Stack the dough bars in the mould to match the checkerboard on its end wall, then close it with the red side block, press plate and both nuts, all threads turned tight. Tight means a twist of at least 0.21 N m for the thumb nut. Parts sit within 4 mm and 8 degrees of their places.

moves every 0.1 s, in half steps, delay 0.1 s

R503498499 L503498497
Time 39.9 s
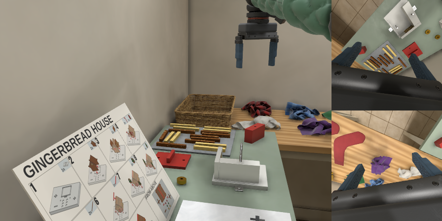C515 R688529562500600500406500466110e810491589 L574530491500600500406500466110e582497367

L503496497 B501501503
B504505512
B508511524
R497498497 B512516535
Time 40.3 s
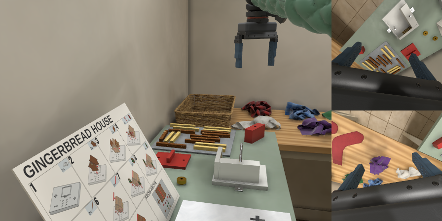C515 R681529561500600500407500463110e802491591 L570529486500600500407500463110e582497361

B515522546
B518527557
B521531565
B523534573
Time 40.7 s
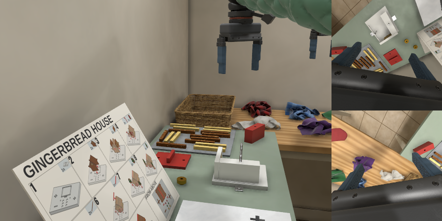C515 R647529548500600500414500449110e763491597 L549530458501600500414501449110e581497337

B524536578
B525538581
B526539582
B526540584
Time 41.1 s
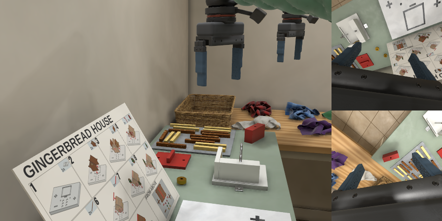C515 R604529522500600500428500431110e706490596 L529529411500600500428500431110e587497300

B524538580
B523535576
B521532569
B519528560
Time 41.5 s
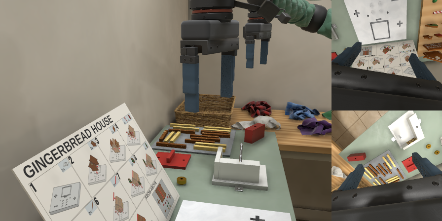C515 R569529487501600500445501417110e652490582 L520530363501600501445501417110e601497268

B516523550
B513519541
B510513530
B506508517
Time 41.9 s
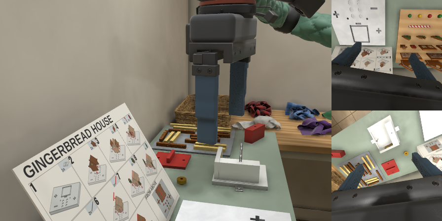C515 R553529466500600500455500411110e625491570 L519530336500600500455501411110e611497252

hold
hold
hold
hold
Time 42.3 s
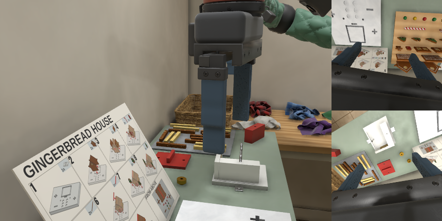C515 R552529464500600500456500410110e622491569 L520529334500600500456500410110e612497250

hold
R497488503500500500460
R495482515500498500460
R488508538500496500460
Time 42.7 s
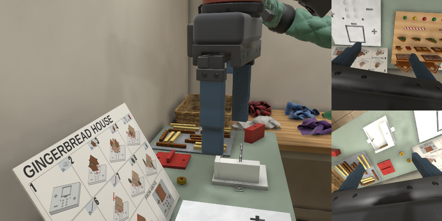C515 R551527465500600500456500410087e622490569 L519530334501600500456501410110e612497250

R479546558500496500460
R471572570500498500460
R468576567499496502473
R468580567e507552523
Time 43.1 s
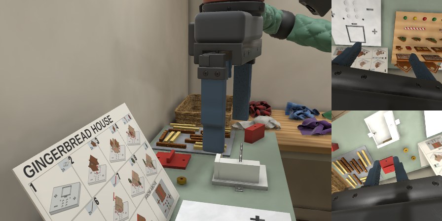C515 R545540478500600500459500409022e625500575 L520529334500600500456500410110e612497250

R470576566500496500500e510544522
R469578568e506550519
R469578568500496500500e503554516 L506496500
R469578568
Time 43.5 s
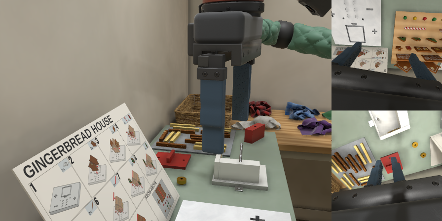C515 R538557491501600500461500408022e628509580 L520529334500600500456500410110e612497250

R468578572501496503500
R469580570501496503500
R470578566500496500500
R470576566500496500500
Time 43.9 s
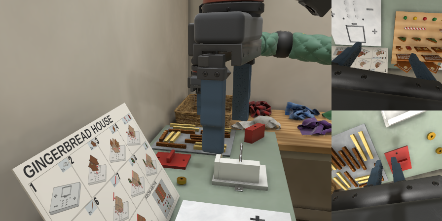C515 R531574506501600500463500407022e631519584 L520529334500600500456500410110e612497250

R468578567499496502500
R467578569501496503500
R469578568e496540499
R471574562500496500500e493536496
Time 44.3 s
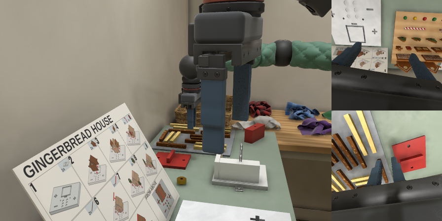C515 R524590520500600500466500406022e632527586 L520529334500600500456500410110e612497250

R475572557
R483558539
R491538522501498503500
R499518508
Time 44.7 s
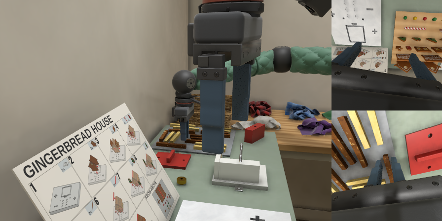C515 R520603528500600500468500405022e632533586 L519529334500600500456500410110e612497250

hold
R502496501
hold
hold
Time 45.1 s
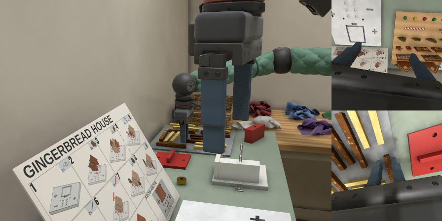C515 R520604529500600500468500405022e633534586 L520529334500600500456500410110e612497250

hold
hold
R504494499
hold
hold
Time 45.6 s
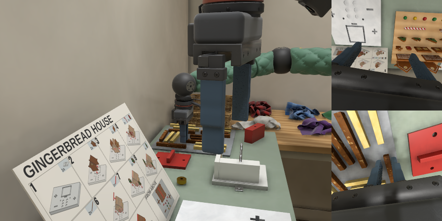C515 R520604528500600500468500405022e633533586 L520529334500600500456500410110e612497250

hold
R502512501
R501526503
R501532503
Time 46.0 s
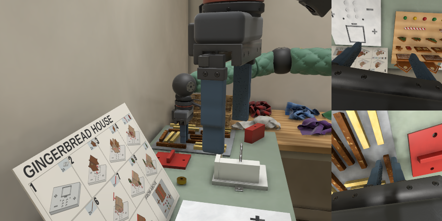C515 R520606528500600500468500405022e632535586 L520529334500600500456500410110e612497250

R502526501
R504516499
R504506499
hold
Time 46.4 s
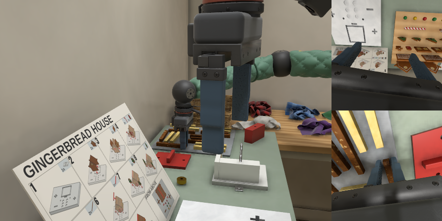C515 R520611529500600500468500405022e632537586 L520529334500600500456500410110e612497250

hold
R502496501498500499489
hold
R502496501500500500500
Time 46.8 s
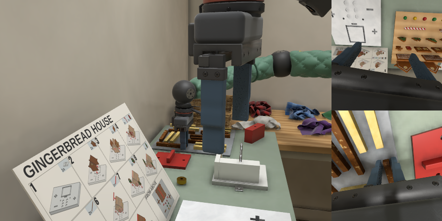C515 R520611528500600500468500405013e632537586 L520529334500600500456500410110e612497250

hold
hold
hold
R504478501
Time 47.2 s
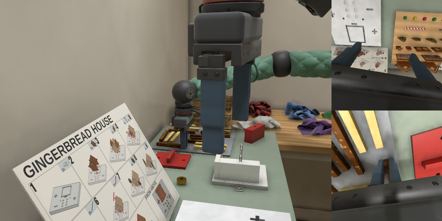C515 R520611528500600500468500405012e632537586 L520529334500600500456500410110e612497250

R504456499
R515432486500498500500
R531422470
R548434450
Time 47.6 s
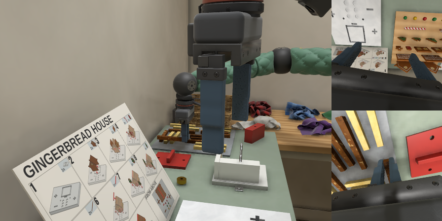C515 R523599525500600500469500405012e633532587 L520529334500600500456500410110e612497250

R562450434
R572470422500498500500e500488500
R574478421e500488500
R577482418e495492496
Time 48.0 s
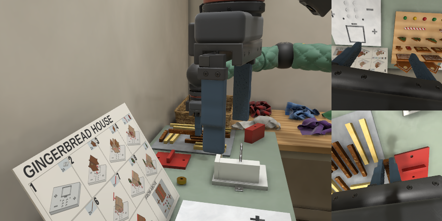C515 R536592510500600500470500405012e636527588 L520529334500600500456500410110e612497250

R578482416498498499500e492494493
R575482419
R575482417
R575480419500498500500
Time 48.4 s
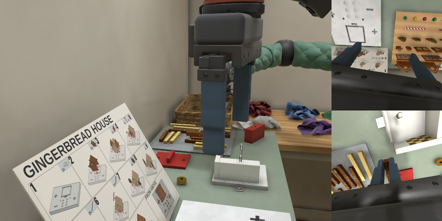C515 R551589493500600500471500404012e635525588 L520529334500600500456500410110e612497250

R577482418
R575482419
R573482419498498499500e470490476
R572488420
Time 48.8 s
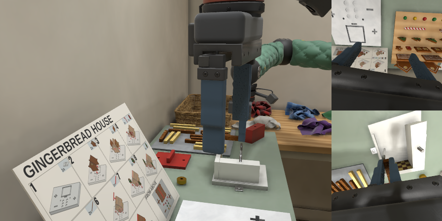C515 R566585476499600500472500404012e631523585 L520529334500600500456500410110e612497250

R571502424
R558536439501498498500
R541564459
R521578480
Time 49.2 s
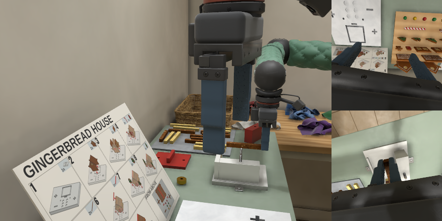C515 R578592463500600501473501404012e625527579 L520530334500600500456500410110e612497250

R510574495
R504560501
R504544501e496528494
R502522501e496512494 Le486508504
